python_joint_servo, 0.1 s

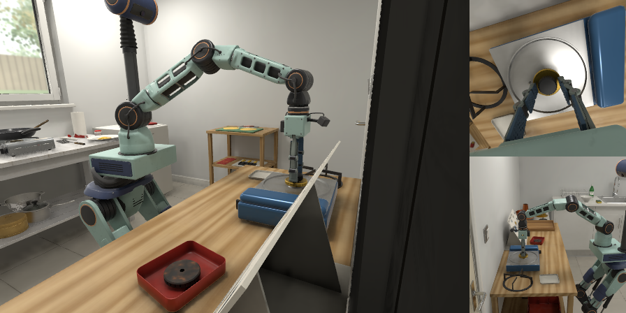R joints -17 52 -32 66 26 69 172, 655 4 109, 0 0 -100, -10 -99 0, 54. Torso joints 327. Base. Camera 753 -789 354, -35 91 -24, 93 36 -2
arm.servo_j([-0.300, 0.899, -0.557, 1.149, 0.456, 1.206, 3.006])
arm.gripper.move(0.054)
torso.move(0.327)
base.move(0.000, 0.000, 0.000)

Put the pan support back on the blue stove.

arm.servo_j([-0.300, 0.892, -0.559, 1.144, 0.453, 1.217, 3.008])
